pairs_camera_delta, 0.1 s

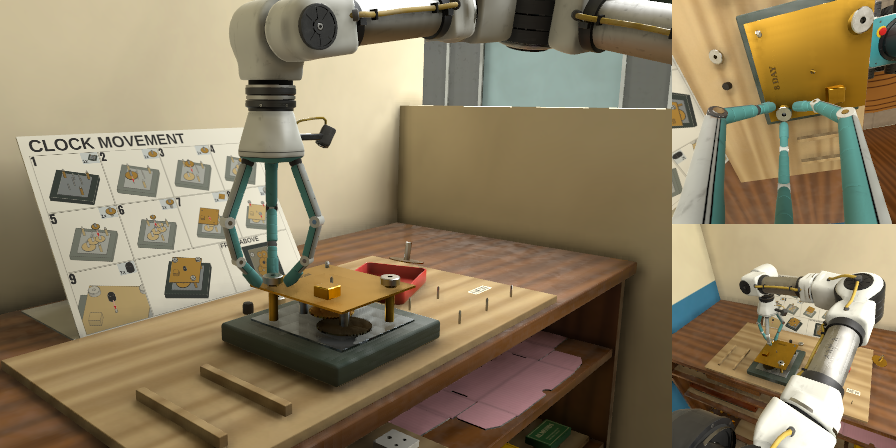R -79 64 795, -1 98 19, 11 19 -98, 30, tips 0 -21 199, 19 11 199, -19 11 200. Base. Camera 320, 0 -98 -20

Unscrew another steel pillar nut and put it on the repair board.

position x=+0 y=+0 z=-1 rotation rx=-0.2 ry=+35.9 rz=+6.6 grip=-1 thumb thumb_x=+0 thumb_y=+1 thumb_z=+0 index index_x=-1 index_y=+0 index_z=+0 middle middle_x=+0 middle_y=+0 middle_z=+0 | base forward=+0 left=+0 turn_left=+0.0
